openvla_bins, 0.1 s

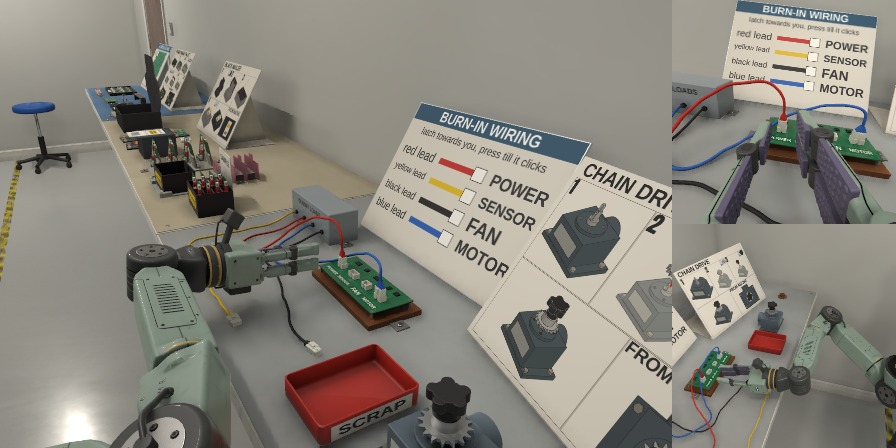R -56 51 839, 83 -8 55, 55 22 -81, 27. Camera 1296, 0 -92 -39

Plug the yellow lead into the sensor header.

119 129 120 107 115 124 57
